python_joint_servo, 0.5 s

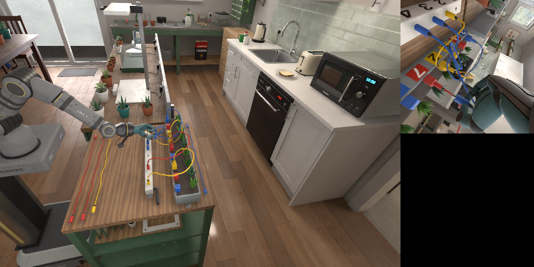R joints 21 39 8 99 -44 -37 -51, 672 -85 984, 84 -41 -36, 45 89 4, 2, tips 15 28 90, 15 47 91, 5 38 52. Torso joints 563. Base. Camera 665 -833 1595, 22 75 -63, 97 -24 6
arm.servo_j([0.372, 0.685, 0.147, 1.723, -0.773, -0.643, -0.886])
arm.gripper.move(0.002)
arm.move_thumb(0.015, 0.028, 0.090)
arm.move_index(0.015, 0.047, 0.091)
arm.move_middle(0.005, 0.038, 0.052)
torso.move(0.563)
base.move(0.000, 0.000, 0.000)

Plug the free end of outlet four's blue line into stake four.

arm.servo_j([0.394, 1.093, 0.138, 1.168, -1.042, -0.578, -0.648])
arm.gripper.move(0.000)
arm.move_thumb(0.017, 0.041, 0.083)
arm.move_index(0.019, 0.036, 0.084)
arm.move_middle(0.005, 0.037, 0.053)
